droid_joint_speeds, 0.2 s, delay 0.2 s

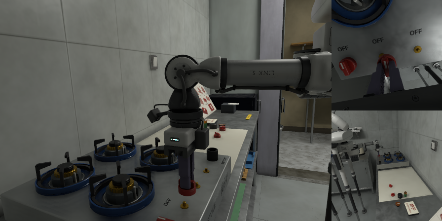R joints -105 95 87 90 85 92 14, 525 478 147, 1 0 -100, 1 -100 0, 11. Torso joints 685. Base. Camera 372 864 372, 44 -88 -18, -90 -44 -5

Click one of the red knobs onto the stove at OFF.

[0.01, -0.08, 0.09, -0.01, 0.08, -0.09, 0.01, 1.00, 0.000, 0.000, 0.000, 0.00]
